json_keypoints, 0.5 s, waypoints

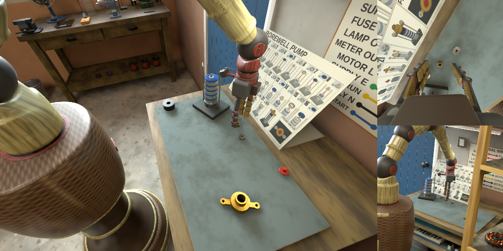R 642 -243 62, 0 0 -100, -95 -30 0, 65. Base. Camera 218 -561 555, 36 59 -72, 81 -58 -8
{"arm": {"points": [641.6, -243.2, 181.8, 682.1, -230.4, 61.8, 601.1, -255.9, 61.8]}, "base": [0.0, 0.0, 0.000]}

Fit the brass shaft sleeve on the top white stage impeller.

{"arm": {"points": [641.5, -243.1, 155.0, 666.6, -236.2, 35.1, 618.1, -251.5, 34.9]}}
